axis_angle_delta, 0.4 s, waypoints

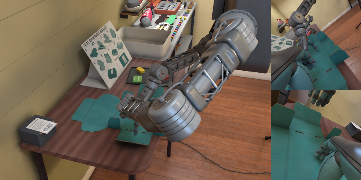R 393 -24 857, 0 1 -100, 49 87 1, 67, tips 15 8 124, 21 89 126, 4 91 125, -12 91 122. L 363 182 950, 8 -9 -99, -5 99 -9, 72, tips 15 -4 124, 21 -91 125, 4 -92 125, -12 -92 122. Base. Camera 71 1099 1741, 26 -80 -54, -95 -30 -2

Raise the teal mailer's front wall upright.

right position: -0.7 -0.6 -1.6; rotation: 0.81 0.22 0.54 0.3; gripper: 7.1; thumb: 0.1 -0.4 0.0; index: 0.0 0.1 0.0; middle: 0.0 -0.1 0.1; ring: 0.0 0.1 0.0
left position: -3.1 -2.8 -0.1; rotation: 0.22 -0.98 0.02 7.7; gripper: 3.8; thumb: 0.0 -1.7 0.0; index: 0.0 1.9 0.0; middle: 0.0 2.0 0.0; ring: 0.0 2.0 0.0
base: 0.0 0.0 0.0
